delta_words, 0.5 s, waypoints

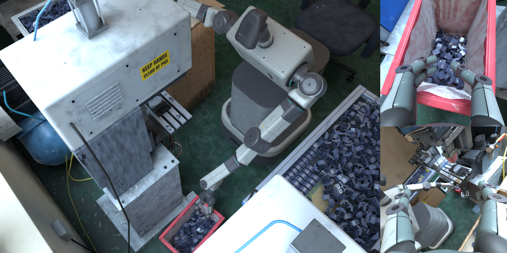R -198 997 1122, 26 47 -84, -90 44 -3, 126, tips 0 -75 146, 12 74 147, -12 74 147. L 13 1898 522, -29 75 -59, -83 10 55, 26, tips 0 22 146, 12 -20 147, -12 -22 147. Camera 2100, -2 87 50, 100 3 0

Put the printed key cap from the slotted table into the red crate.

R right 0 tipaway 0i500500500m500500500 L right 5 up 49 away 16 open 28t500513500i500485500m500487500
